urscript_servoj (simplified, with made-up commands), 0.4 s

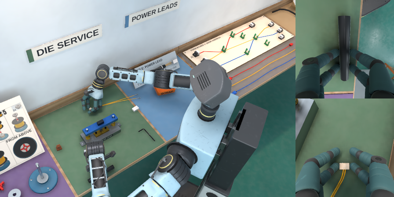R joints 62 7 -47 44 70 -76 30, 625 -25 25, 8 51 -86, 99 -14 0, 18, tips 19 -17 131, 19 17 131, -19 19 131, -19 -20 131. L joints 43 66 -56 122 70 -92 24, 383 262 15, -2 2 -100, -89 45 3, 18, tips 19 16 131, 19 -18 131, -19 -18 131, -19 17 131. Torso joints 645. Base. Camera 15 743 1284, 23 -60 -76, -89 -45 9
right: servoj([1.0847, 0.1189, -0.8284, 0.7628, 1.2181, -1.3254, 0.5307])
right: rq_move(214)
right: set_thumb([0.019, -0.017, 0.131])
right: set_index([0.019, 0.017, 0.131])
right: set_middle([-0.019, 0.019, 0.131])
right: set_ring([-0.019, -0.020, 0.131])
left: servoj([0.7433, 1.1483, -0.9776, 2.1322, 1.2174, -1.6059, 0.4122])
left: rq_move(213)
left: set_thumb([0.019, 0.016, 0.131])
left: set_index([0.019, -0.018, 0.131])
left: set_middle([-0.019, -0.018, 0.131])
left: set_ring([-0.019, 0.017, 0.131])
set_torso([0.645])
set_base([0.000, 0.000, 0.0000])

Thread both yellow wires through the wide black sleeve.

right: servoj([1.0830, 0.1201, -0.8277, 0.7630, 1.2184, -1.3246, 0.5293])
right: rq_move(248)
right: set_thumb([0.019, -0.009, 0.131])
right: set_index([0.019, 0.009, 0.131])
right: set_middle([-0.019, 0.017, 0.131])
right: set_ring([-0.019, -0.019, 0.131])
left: servoj([0.7436, 1.1461, -0.9795, 2.1287, 1.2175, -1.6085, 0.4112])
left: rq_move(252)
left: set_thumb([0.019, 0.013, 0.130])
left: set_index([0.019, -0.010, 0.128])
left: set_middle([-0.019, -0.010, 0.129])
left: set_ring([-0.019, 0.010, 0.128])
set_base([0.000, 0.000, 0.0001])
